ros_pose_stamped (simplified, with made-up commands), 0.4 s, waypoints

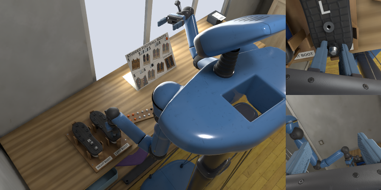R 565 -167 1445, -26 96 13, 93 29 -24, 94. L 389 310 932, 0 0 -100, -26 -97 0, 26. Base. Camera -356 683 2388, 49 -38 -79, -57 -82 4
right_pose: {position: {x: 0.5647, y: -0.1668, z: 1.4451}, orientation: {x: -0.462, y: -0.471, z: -0.378, w: 0.649}}
right_gripper: {position: 0.0940}
left_pose: {position: {x: 0.3890, y: 0.3102, z: 0.9324}, orientation: {x: 0.991, y: -0.132, z: 0.000, w: 0.000}}
left_gripper: {position: 0.0264}
base: {forward: 0.0000, left: 0.0000, turn_left: 0.000}

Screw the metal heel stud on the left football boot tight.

left_pose: {position: {x: 0.3888, y: 0.3094, z: 0.9322}, orientation: {x: 0.991, y: -0.134, z: 0.000, w: 0.000}}
left_gripper: {position: 0.0124}
base: {forward: -0.0001, left: 0.0000, turn_left: 0.000}
